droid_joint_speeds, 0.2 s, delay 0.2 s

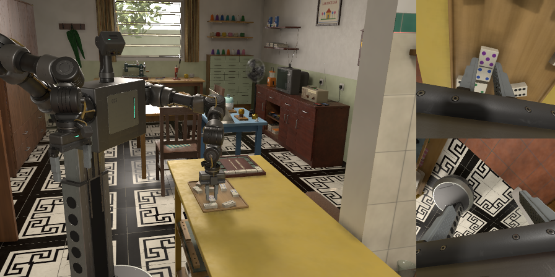R joints -2 129 -1 115 -69 33 122, 353 -541 344, 0 0 -100, 0 -100 0, 110. L joints 86 10 -110 85 -69 -2 111, 525 92 28, 0 0 -100, 81 58 0, 26. Torso joints 802. Base. Camera 1114 -1291 734, -39 88 -28, 91 41 2

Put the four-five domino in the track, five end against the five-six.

[-0.01, 0.01, 0.01, -0.01, 0.00, 0.01, 0.00, 0.00, 0.27, 0.31, -0.14, 0.47, 0.08, 0.09, -0.87, 1.00, -0.003, 0.000, 0.000, 0.00]
